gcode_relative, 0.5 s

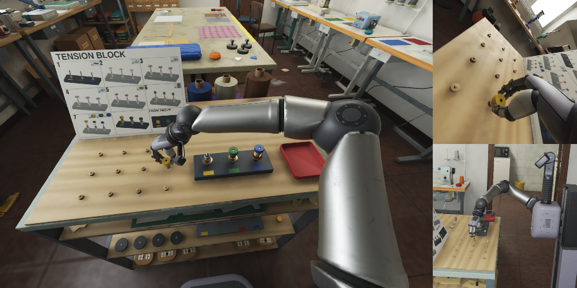R 473 109 46, 1 2 -100, 37 93 2, 20, tips 13 23 104, 20 56 105, 4 56 105, -8 37 46. Base. Head -7 47. Camera 130 -10 471, 68 -8 -73, -12 -99 0

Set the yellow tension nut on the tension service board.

G91 G1 X0.0 Y0.0 Z-9.8 A0.0 B0.0 C0.0 S5.6
